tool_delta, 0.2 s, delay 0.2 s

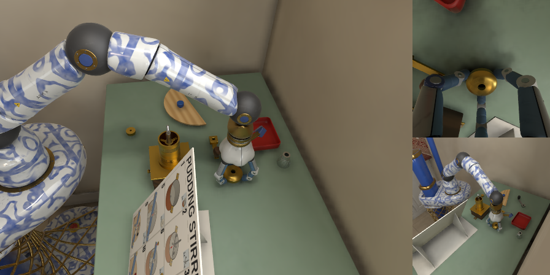R 101 685 464, 0 100 -1, 18 -1 -98, 49, tips 0 -32 146, 29 17 146, -28 17 146. Base. Camera 699, 3 75 66, 100 -4 0

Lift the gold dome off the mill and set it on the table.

R500500501500500500516t500489500i509505500m491505500 B500500500
